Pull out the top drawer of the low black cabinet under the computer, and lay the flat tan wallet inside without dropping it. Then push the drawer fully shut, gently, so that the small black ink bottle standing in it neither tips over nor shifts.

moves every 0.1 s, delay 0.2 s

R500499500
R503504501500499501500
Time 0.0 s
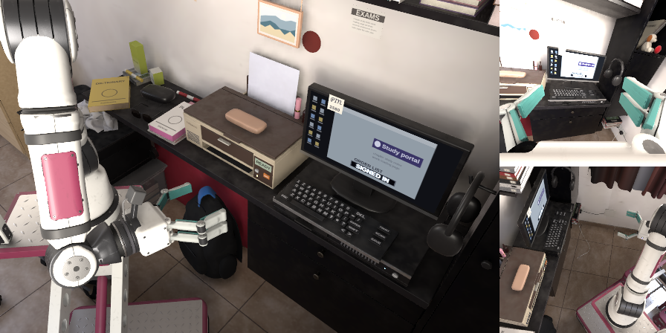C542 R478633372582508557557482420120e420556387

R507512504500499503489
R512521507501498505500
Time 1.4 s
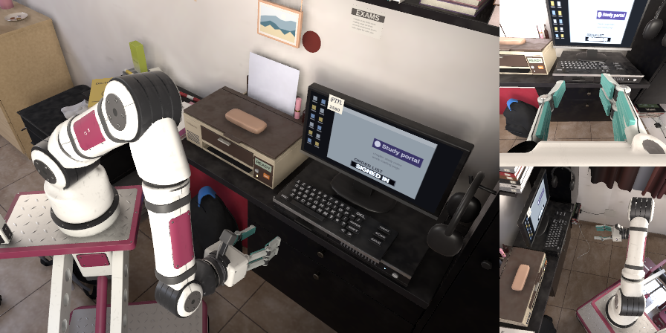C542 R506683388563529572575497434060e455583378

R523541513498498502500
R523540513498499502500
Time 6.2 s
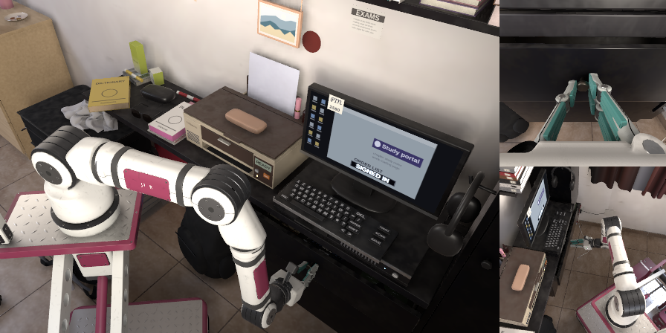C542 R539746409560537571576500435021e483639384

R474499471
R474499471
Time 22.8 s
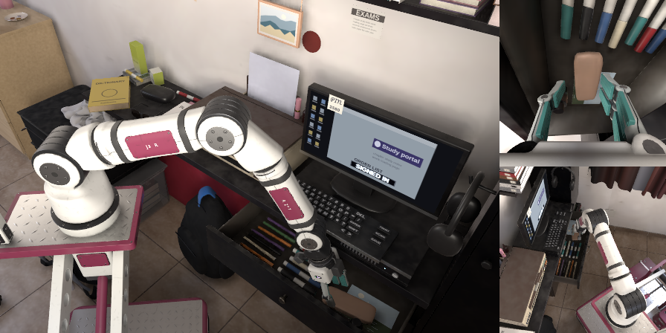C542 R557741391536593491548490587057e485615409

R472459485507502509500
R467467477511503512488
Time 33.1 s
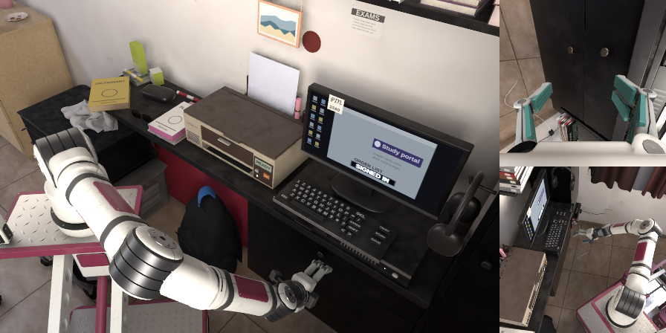C542 R544741396550565558542424549100e453639344

done
